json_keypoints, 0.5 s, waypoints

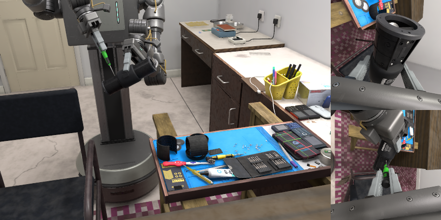R 513 2 322, 44 35 -83, 80 25 54, 16. L 571 99 234, 72 -24 -65, 50 -46 73, 69. Camera 1620 47 611, -88 15 -46, 18 98 -3
{"right": {"points": [459.4, -39.8, 420.9, 498.2, -2.4, 312.2, 526.8, 6.6, 331.4]}, "left": {"points": [484.4, 127.8, 311.2, 593.5, 78.1, 266.3, 548.9, 119.3, 201.0]}}

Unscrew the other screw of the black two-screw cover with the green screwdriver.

{"right": {"points": [459.7, -37.5, 421.0, 511.3, -8.8, 316.1, 510.6, 10.0, 322.8]}, "left": {"points": [484.0, 127.5, 313.7, 588.2, 81.9, 261.7, 552.7, 114.0, 210.1]}}
